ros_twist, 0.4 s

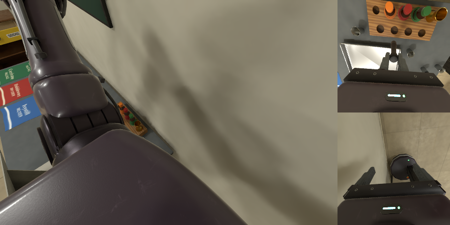R 155 -466 251, 0 0 -100, -100 0 0, 110. L 122 654 218, 0 0 -100, 1 -100 0, 22. Base. Head 48 54. Camera 101 55 803, 40 43 -81, 74 -67 0

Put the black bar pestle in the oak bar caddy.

right_twist: {linear: {x: 0.000, y: 0.001, z: 0.000}, angular: {x: 0.00, y: 0.00, z: 0.00}}
right_gripper: {position: 0.110}
left_twist: {linear: {x: 0.126, y: 0.145, z: -0.002}, angular: {x: 0.00, y: 0.00, z: 0.00}}
left_gripper: {position: 0.014}
cmd_vel: {linear: {x: 0.000, y: 0.000}, angular: {z: 0.000}}
head: {pan: 0.00, tilt: 0.00}
